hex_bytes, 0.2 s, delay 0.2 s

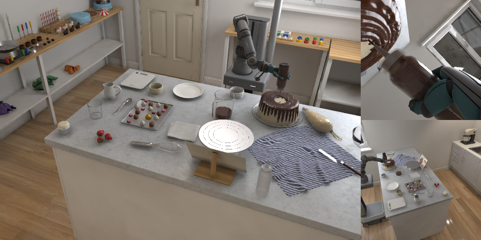R 596 914 1750, 28 4 -96, 96 0 28, 23, tips 13 22 103, 17 61 104, 3 54 103. Base. Camera 1162, 1 57 82, 100 -1 0

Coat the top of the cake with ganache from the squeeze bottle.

7FF7FC8F2800800800E75800800800800800800800800800800800800
